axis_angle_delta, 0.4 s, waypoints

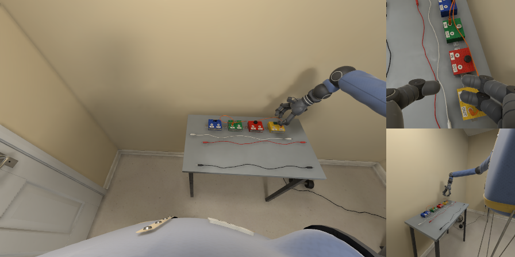R 790 -493 170, 6 43 -90, 97 -25 -5, 34, tips 0 -29 159, 15 28 160, -15 28 160. Base. Camera 131 -5 901, 60 4 -80, 6 -100 -1

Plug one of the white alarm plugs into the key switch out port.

position: -1.4 -10.1 -4.0; rotation: -0.92 0.33 -0.19 24.7; gripper: 3.5; thumb: 0.0 0.0 0.0; index: 0.0 0.0 0.0; middle: 0.0 0.0 0.0
base: 0.0 0.0 0.0
